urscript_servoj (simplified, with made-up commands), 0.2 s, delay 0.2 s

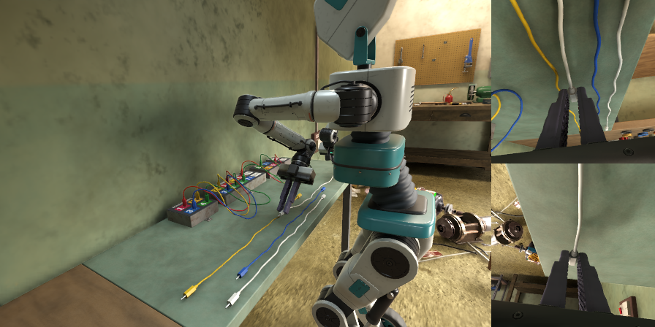R joints 89 62 -132 135 -128 104 -4, 254 -430 39, -3 -68 -73, 100 -5 1, 13. L joints 90 1 -125 114 -90 100 21, 279 176 39, 5 69 -72, -100 5 -3, 13. Torso joints 332. Base. Camera -111 942 450, 55 -79 -27, -83 -56 -7
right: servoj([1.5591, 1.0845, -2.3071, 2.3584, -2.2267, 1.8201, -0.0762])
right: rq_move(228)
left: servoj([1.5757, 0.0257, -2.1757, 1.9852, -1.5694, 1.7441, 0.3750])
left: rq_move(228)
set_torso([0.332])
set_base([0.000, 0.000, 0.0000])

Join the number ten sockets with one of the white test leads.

right: servoj([1.7342, 1.3742, -2.1996, 2.4422, -2.1918, 1.7277, -0.3280])
right: rq_move(254)
left: servoj([1.6779, -0.0270, -2.0592, 2.0451, -1.5893, 1.7602, 0.5578])
left: rq_move(254)
set_torso([0.329])
set_base([0.000, 0.000, 0.0004])
